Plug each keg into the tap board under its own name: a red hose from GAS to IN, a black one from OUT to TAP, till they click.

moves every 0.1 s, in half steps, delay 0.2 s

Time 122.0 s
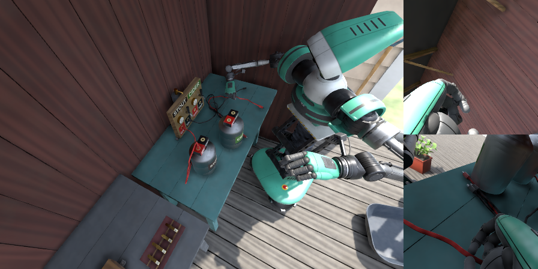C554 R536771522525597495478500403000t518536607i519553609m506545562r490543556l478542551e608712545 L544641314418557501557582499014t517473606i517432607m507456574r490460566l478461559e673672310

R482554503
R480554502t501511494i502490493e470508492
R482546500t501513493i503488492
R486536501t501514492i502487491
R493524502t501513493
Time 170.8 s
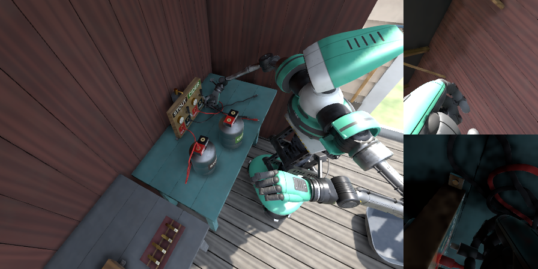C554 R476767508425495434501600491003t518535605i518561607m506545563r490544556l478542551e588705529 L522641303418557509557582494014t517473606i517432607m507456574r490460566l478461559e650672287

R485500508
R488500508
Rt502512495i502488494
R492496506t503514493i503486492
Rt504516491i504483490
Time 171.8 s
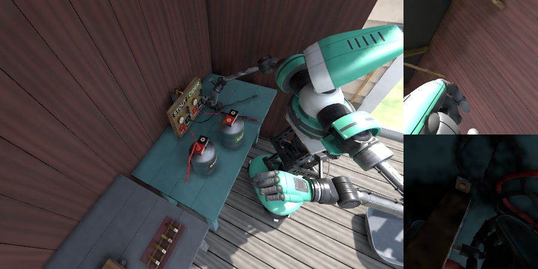C554 R474767509425495434501600491002t516537604i518561607m506545563r490544556l478542551e585707528 L523641302418557509556582494014t517473606i517432607m507456574r490460566l478461559e650672287

R511498493
R515500492i505479486
Rt504517491i504482490m500500499r500500499
R504498498t503513494i503486493m500500498l500501499
Rt502509496i502490495
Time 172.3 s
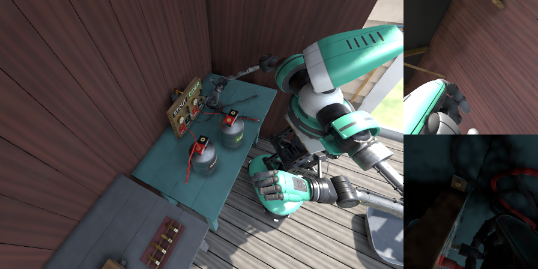C554 R477767508425495434501600492002t518536605i518561607m506545563r490544556l478542551e588705529 L522641303418557509557582494014t517473606i517432607m507456574r490460566l478461559e650672287

Rm500500499l501500500
Ri500489494m500500501
hold
hold
hold
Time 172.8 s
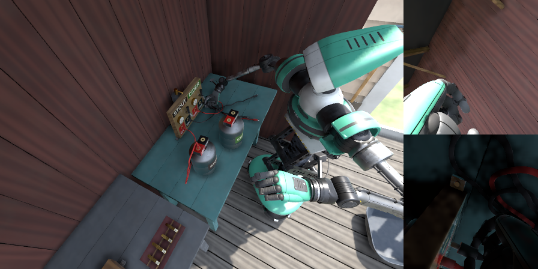C554 R477767508425495434501600492003t518536606i518561607m506546562r490544555l478542550e588705529 L522641303418557509557582494014t517473606i517432607m507456574r490460566l478461559e650672287

R496500499500496497500
R490500499498494496500
R487498502498496496500
R490500505
R489500507
R489500507
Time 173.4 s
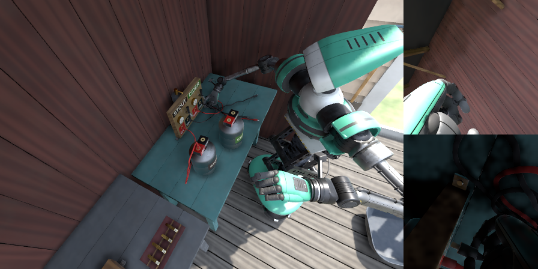C554 R475767508427496432503600491003t518536605i518561607m506546562r490544555l478542550e585706528 L522641303418557509557582494014t517473606i517432607m507456574r490460566l478461559e650672287

R489498507t501511495i502488494r500500501
Rt502514493i503486492
Rt503516491i503484490
Rt504518490i504482489
Rt504520488i503480487
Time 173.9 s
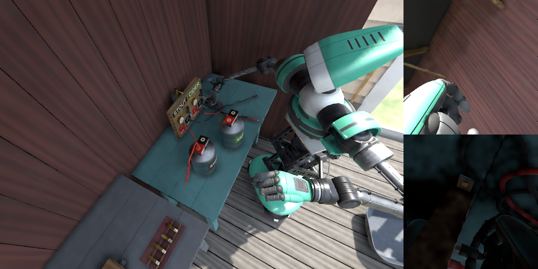C554 R473767508427496432504599491002t516536605i518561607m506546562r490544556l478542550e584707527 L523641302418557509556582494014t517473606i517432607m507456574r490460566l478461559e650672287

Rt504522486i502478485
Rt505522486
hold
R496498505
R492496509
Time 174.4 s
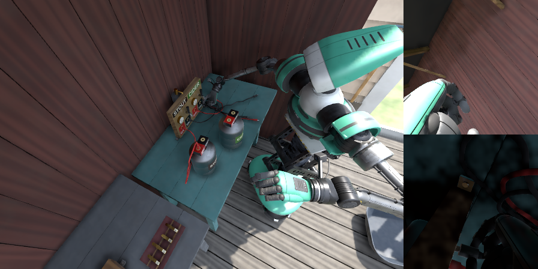C554 R473767508427496432504599491002t516537605i519561607m506546562r490544556l478542550e583707527 L522641302418557509556582494014t517473606i517432607m507456574r490460566l478461559e650672287

R488496511t506522486
R484494513
R481492513
R479490516
R479490516
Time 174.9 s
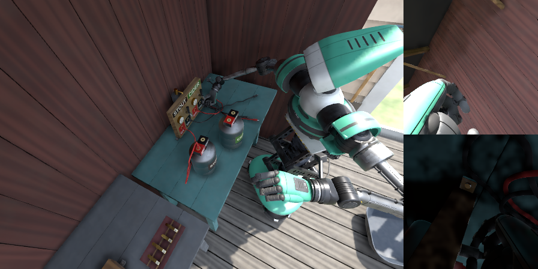C554 R472766509428496431504599490001t516537605i518561607m506546562r490544556l478542550e582708526 L523641302418557509556582494014t517473606i517432607m507456574r490460566l478461559e650672287

Rt506522485
R485494511
hold
hold
hold
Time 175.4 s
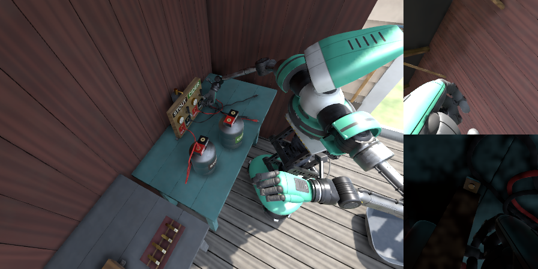C554 R471766510427497431505599490001t516537604i518562607m506546562r490544556l478542550e581708526 L523641302418557509556582494014t517473606i517432607m507456574r490460566l478461559e650672287

R491494508
R496496505
R502496501
R503496500
R503496500
hold
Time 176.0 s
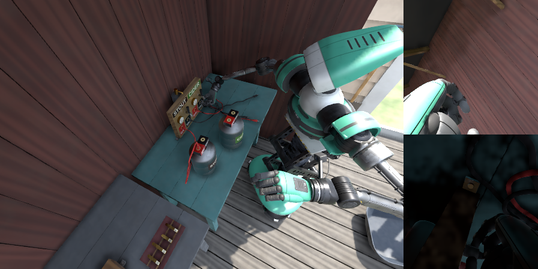C554 R471766509427497432504599491001t517537605i518562607m506546562r490544556l478542550e582707527 L522641303418557509557582494014t517473606i517432607m507456574r490460566l478461559e650672287

hold
Rt502517490i503482490
Rt501506497i501493497
Rt500499500i500499500
R501498498t500499500i500501500
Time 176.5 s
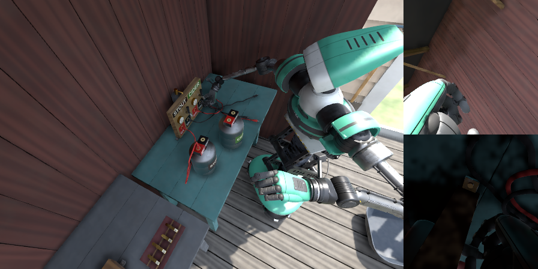C554 R472766509427496432504600491002t518537605i519562608m506546562r490544556l478542550e582707527 L522641303418557509557582494014t517473606i517432607m507456574r490460566l478461559e650672287

Rt500498499
Rt500498500i500501499
Rt500497501i500501499
Rt500498500
R503500503
R514500520
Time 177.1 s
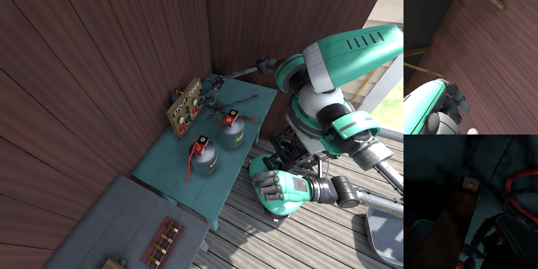C554 R472766509427496432503600491008t518533606i518565607m506546562r490544556l478542550e582707527 L522641303418557509557582494014t517473606i517432607m507456574r490460566l478461559e650672287

R529498543500496503500t499497500i499502500m500500501
R550492564505484510500t499491501i499507500m500499505r500500503l500499501
R566486570508470518500i499506500m500498507r500498506l501498505
R569480549512458526500t500493501m500498507r500497507l501497505e506494505
R559474517512452532500t501501501i500497501m500499508r500497508l501498508e499496502
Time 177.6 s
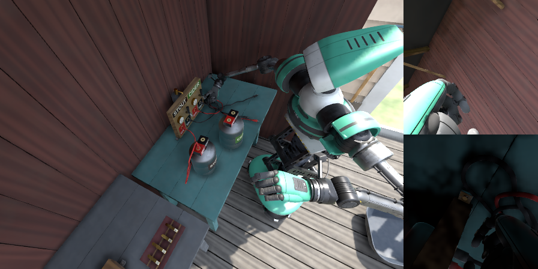C554 R481764520435494424498600494017t517526606i517571607m506544566r490543559l478541552e586706528 L522641303418557509557582494014t517473606i517432607m507456574r490460566l478461559e650672287

R551470493514448536500t500505499i500496499m500500505r500499504l500499505e496498499
R547470482513448537500t500501500i500499500m500500504r500500503e496500499
R544474477513448540500t500503499i500497499m500500501
R541474474512450542500t501508498i502491497m500500498r500500498l501501498
R536474473512452542500t500499500i500499500m500501500r500499500l501500500
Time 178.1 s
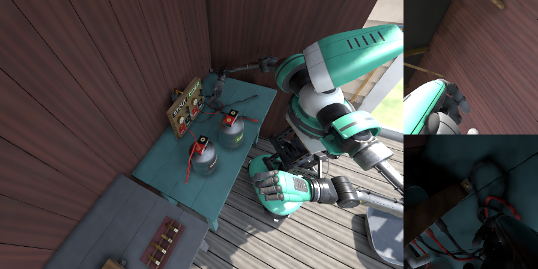C554 R496757519475490404469595498014t517526606i517568607m506543574r490541566l478539559e585705528 L522642303418557509557582494014t517473606i517432607m507456574r490460566l478461559e650672287

R533476470510452543500t500498501i499502501m500500501
R527476468512452544500r500500501
R523478464511454546500t500498501l500500501
R517480465511456546500
R514484465509456545500
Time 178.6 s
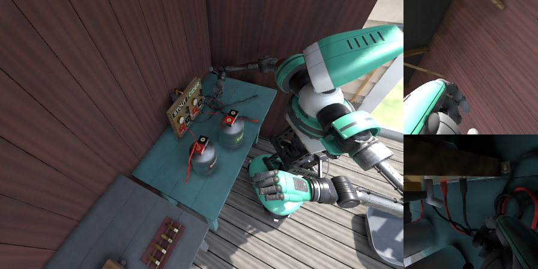C554 R506752512519499402437577487013t517527606i517567607m506543575r490540566l479539559e584706528 L522641303418557509557582494014t517473606i517432607m507456574r490460566l478461559e650672287

R511484465509456545500
R511484462509456548500
R507484461509456548500
R505486460509456548500e489496498
R503486460508456546500
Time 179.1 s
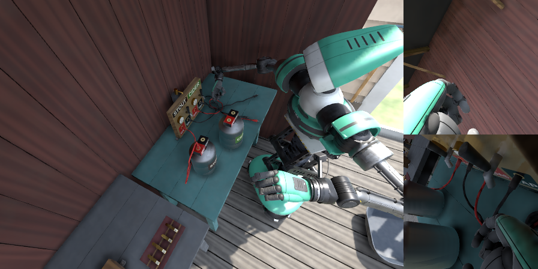C554 R510749503551522416420549464014t517526606i517568607m506543575r490540566l479539560e582707527 L522641303418557509557582494014t517473606i517432607m507456574r490460566l478461559e650672287

R501488462509456545500
R498488462509456545500
R497490461509454545500
R495490459509454545500
R494492461509454542500
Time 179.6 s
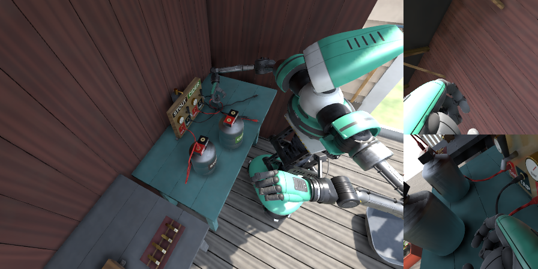C554 R511747494564551443426521436014t517526606i517568607m506543575r490540566l479539560e578707525 L522641303418557509557582494014t517473606i517432607m507456574r490460566l478461559e650672287

R493492462509454542500
R493492462509452542500
R493492462508452543500
R490494462508452543500
R491496461509454542500
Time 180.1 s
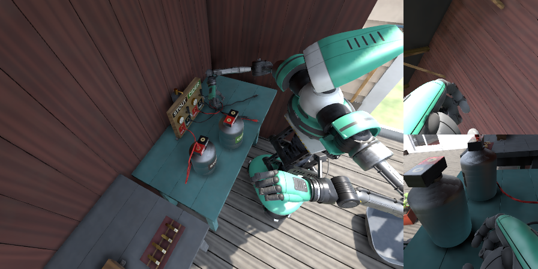C554 R509746485557578474454503411014t517526606i517568607m506543575r490540566l479539560e573708522 L522641303418557509557582494014t517473606i517432607m507456574r490460566l478461559e650672287

R490494462509456542500
R493494468508460536500
R494496476505468528500
R496498486503482515500
hold
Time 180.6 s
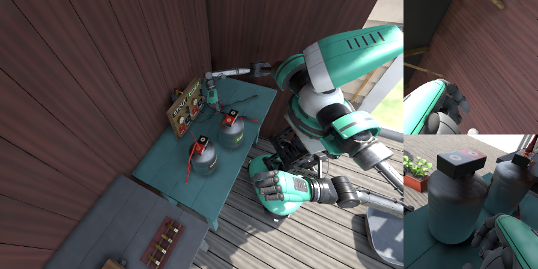C554 R506746478533594497489501401014t517526606i517568607m506543575r490540566l479539560e570708520 L522641303418557509557582494014t517473606i517432607m507456574r490460566l478461559e650672287

R500500500499500502500
hold
hold
B499500499
B493499490
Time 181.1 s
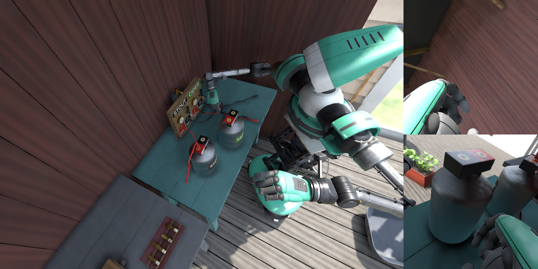C554 R505746477531595498492500400014t517526606i517568607m506543575r490540566l479539560e570708520 L522641303418557509557582494014t517473606i517432607m507456574r490460566l478461559e650672287

B482498473
B469498454
B460498441
B456498437
R506496500 B459498440
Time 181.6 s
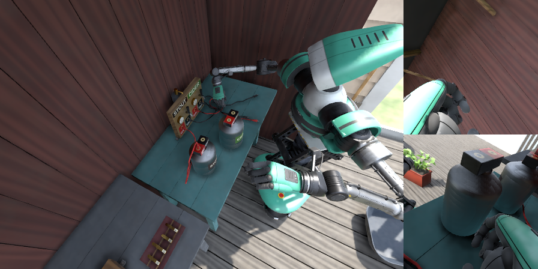C554 R523746493531595494481500402014t517526606i517568607m506543575r490540566l479539560e592708529 L520642318420557518556582487014t517473606i517432607m507456574r490460566l478461559e646672288

B468499452
B480499469
hold
hold
hold
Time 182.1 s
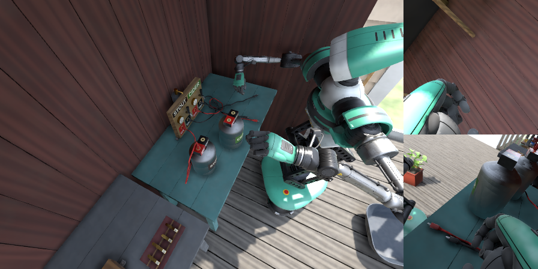C554 R551745510529595490467500406014t517526606i517568607m506543575r490540566l479539560e623708536 L523641337423557529553582480014t517473606i517432607m507456574r490460566l478461559e642672289

hold
hold
hold
hold
hold
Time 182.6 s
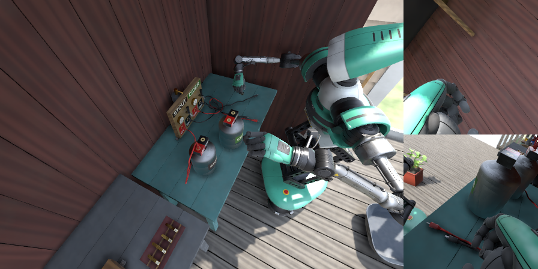C554 R550746510529595490467500406014t517526606i517568607m506543575r490540566l479539560e622708536 L522641337423557529553582480014t517473606i517432607m507456574r490460566l478461559e642672289

hold
hold
R513508479503498500500
R525520453507496501500
R535548425
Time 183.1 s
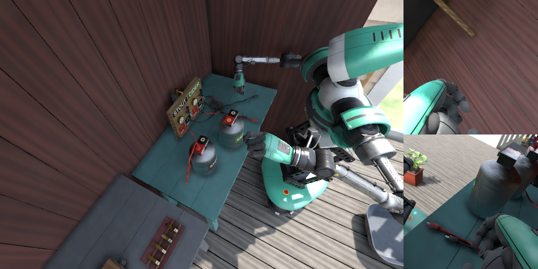C554 R550746509529595491467501405014t517526606i517568607m506543575r490540566l479539560e623709536 L522641337423557529553582480014t517473606i517432607m507456574r490460566l478461559e642672289

R540572408503500500500
R543586397498502499500
R542582396497504500500
R535574416494504500500
R525564440494504500500
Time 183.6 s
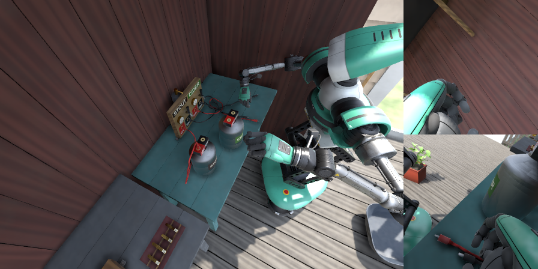C554 R560763486529595493467503405014t517526606i517568607m506543575r490540566l479539560e631716533 L522641337423557529553582480014t517473606i517432607m507456574r490460566l478461559e642672289

R513540469494504500500
hold
hold
hold
hold
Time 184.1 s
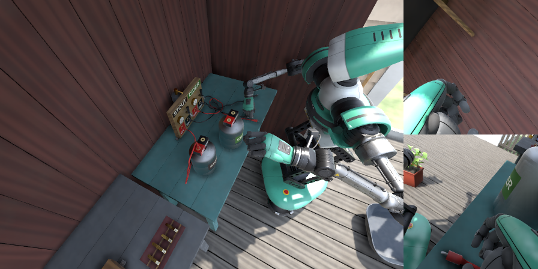C554 R563772478529595489465500406014t517526606i517568607m506543575r490540566l479539560e634720531 L522641337423557529553582480014t517473606i517432607m507456574r490460566l478461559e642672289

R509524489502498501500
R515548479502496501500
R516560482
R507552492
R503540500
R500526500
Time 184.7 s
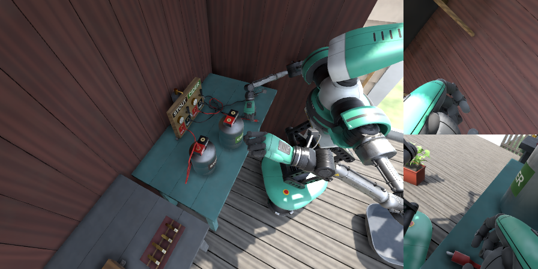C554 R566781475529595490467500406014t517526606i517568607m506543575r490540566l479539560e635723528 L522641337423557529553582480014t517473606i517432607m507456574r490460566l478461559e642672289

R500512500
R500504500
hold
R500500500
hold
R500504500
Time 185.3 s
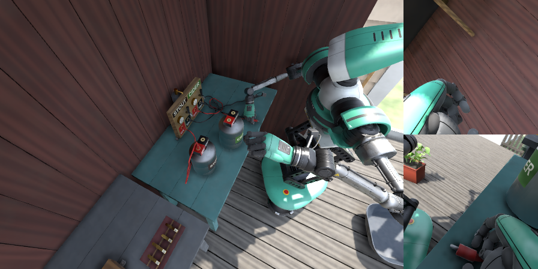C554 R566786475529595490467500406014t517526606i517568607m506543575r490540566l479539560e635724527 L522641337423557529553582480014t517473606i517432607m507456574r490460566l478461559e642672289

R500508500
hold
hold
R500502500
R500504500t500503500i500498500
Rt500505500i501496500
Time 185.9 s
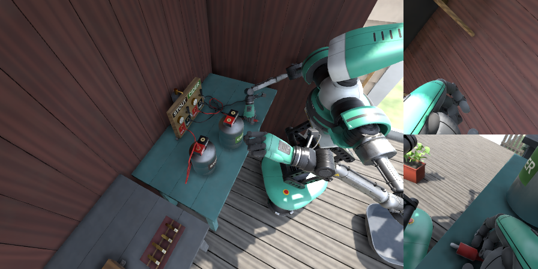C554 R566787475529595490467500406014t517526606i517568607m506543574r490540566l479539560e635725526 L522641337423557529553582480014t517473606i517432607m507456574r490460566l478461559e642672289

Ri501496500
Ri501496500
R500506500i500496500
Ri500496501
Rt499502501i500496501
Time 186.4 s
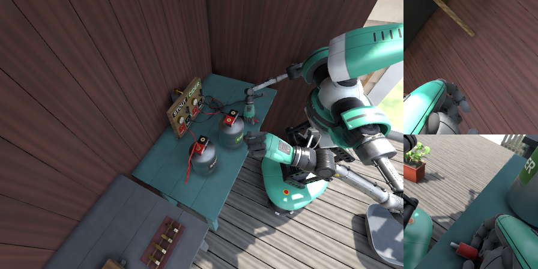C554 R565787475529595490467500406008t518530606i518563607m506543574r490540566l479539560e635725526 L522641337423557529553582480014t517473606i517432607m507456574r490460566l478461559e642672289

Rt499503501i499501501
Rt500503499i500497499
Rt501511494i502489494m500500497r500500498l500501498
R502506501t502518490i504481489r500500497l501500497
Rt502520489i504481488m500500497l501500497
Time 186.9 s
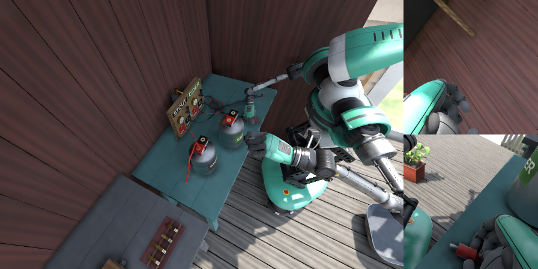C554 R565787475529595490467500406005t518532606i518561607m506543574r490540566l479539560e635725526 L522641337423557529553582480014t517473606i517432607m507456574r490460566l478461559e642672289

Rt502520489i504480488m500500497r500500497l501500497
Rt502520489m500500497r500500497
Rm500500497l500500498
Rm500500497r500500497l500500498
hold
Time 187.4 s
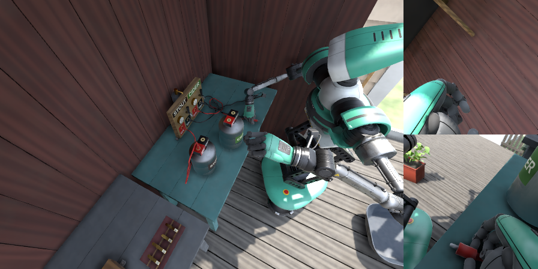C554 R565787475529595490467500406002t518534605i519559606m507543569r490540561l479539555e635725526 L522641337423557529553582480014t517473606i517432607m507456574r490460566l478461559e642672289

R500498500500500500500t502521487i504479486m500500497r500501497l500501498
R500486500500498503500t503522486i505478485m500500497l500501498
R498466496498494509500t503521487i504479486r500501498
R491428489492484525500t502517491i503482490m500501497r500501498l500501498
R480394480485476542500t501513494i503486493r500501498
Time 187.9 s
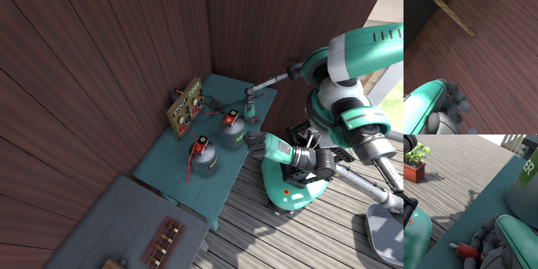C554 R565784475526596490468499405001t518535605i518559607m507543564r490541558l479540552e635724527 L522641337423557529553582480014t517473606i517432607m507456574r490460566l478461559e642672289

R469376471483472554500t501509496i502489495
R465376464483472557500t501512493i502486492m500501499r499501499l500501499
R460380461484474555500t501515491i503484490r499502499l500501500
R456386459486476556500t502518489i501482488m500501500
R450388457486478556500t502514492i495487491
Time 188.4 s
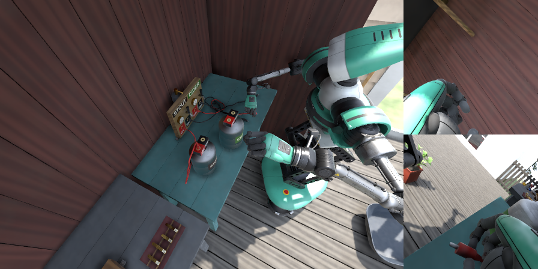C554 R556756467487597479495478403003t518534606i526558607m507545562r490542555l478542550e637720531 L522641337423557529553582480014t517473606i517432607m507456574r490460566l478461559e642672289

R448390456485480558500t502510495i499489494
R448394453487484558500
R445396450489488559500
R442398448492492559500t499512494i501488493
R439402445493496560500t499515492i502485491
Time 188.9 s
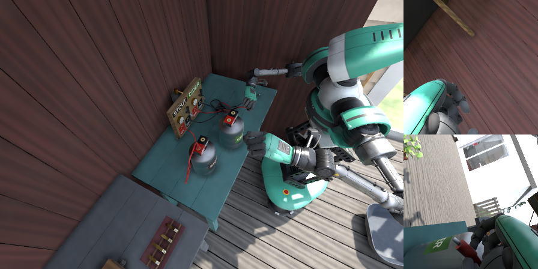C554 R542728455447577464524472407004t521533606i520559608m507545562r490543555l478542550e630724526 L522641337423557529553582480014t517473606i517432607m507456574r490460566l478461559e642672289

R437408441496500560500t499517490i502483488
R433412437499504562500t500519489i503481486
R430420435505510562500t500521488i505479485
R430434435507514559500t500523486i505477483
R440464444508514546500
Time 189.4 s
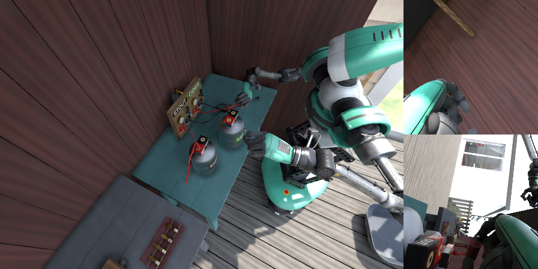C554 R524703440416540464534487407003t521534605i518559608m507545562r490543555l478542550e615728517 L522641337423557529553582480014t517473606i517432607m507456574r490460566l478461559e642672289

R456494457507512532500
R477508475504506517500
R492506491502502507500
hold
hold
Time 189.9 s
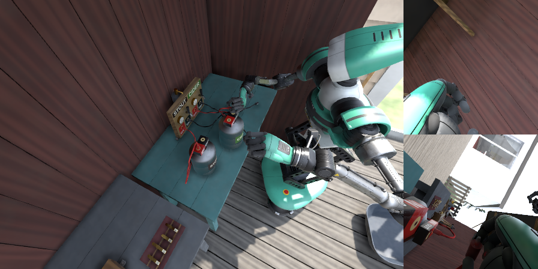C554 R514699431406519472528499404003t520534605i519559608m507545562r490543555l478542550e609730510 L522641337423557529553582480014t517473606i517432607m507456574r490460566l478461559e642672289

hold
hold
hold
hold
hold
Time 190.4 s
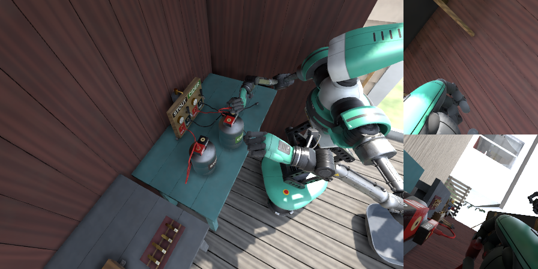C554 R514699431406519472528499404003t519534605i519559608m507545562r490543555l478542550e609730510 L522641337423557529553582480014t517473606i517432607m507456574r490460566l478461559e642672289

hold
R516500521502502489500
R535502546504504474500
R558510571504506459500e529478549
R573522587506506447500e540472558
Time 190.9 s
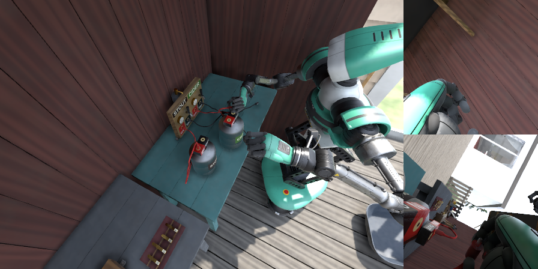C554 R517699435407527474527498404003t519534605i519559608m507545562r490543555l478542550e610728513 L522642337423557529553582480014t517473606i517432607m507456574r490460566l478461559e642672289

R581542587508508438500
R579560580508508436500
R575578567506510437500
R574588558507508440500
R572596551508508441500
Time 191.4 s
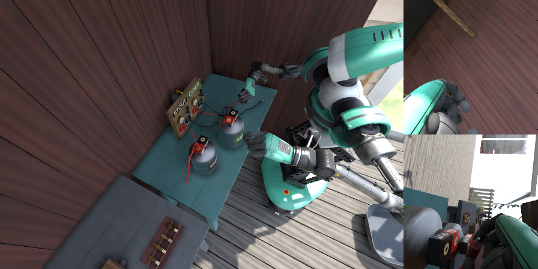C554 R536713456430569482518492402003t519534605i519559608m507545562r490543555l478542550e623722527 L522641337423557529553582480014t517473606i517432607m507456574r490460566l478461559e642672289

R568600550508508438500
R566604549508510438500
R565604550508508438500
R562606548508508438500
R559608545508508438500
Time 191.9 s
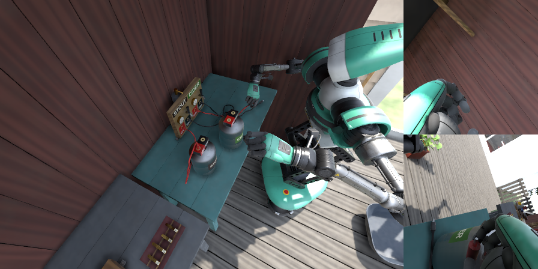C554 R555739468473596491507493400003t518534605i519559608m507545562r490543555l478542550e634718532 L522641337423557529553582480014t517473606i517432607m507456574r490460566l478461559e642672289

R553614540508510438500
R547614535510508440500
R535596524508506451500
R522568514506504466500i505477482
R510534506503504481500
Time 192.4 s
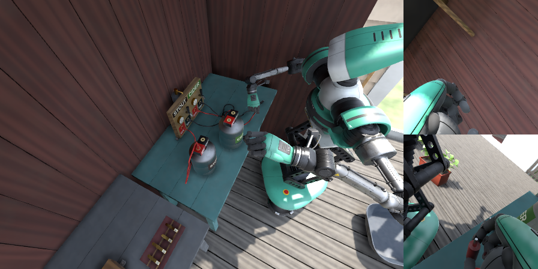C554 R570767478523597498497498400003t518534605i519559608m507545562r490543555l478542550e634719531 L522641337423557529553582480014t517473606i517432607m507456574r490460566l478461559e642672289

R503512503t503521488i505478484
Rt502517491i504482487m500500499
Rt501513494i503485490r500501499l500501499
R500500500502498501500t501509496i503488493
R502508501500490500500t501510495
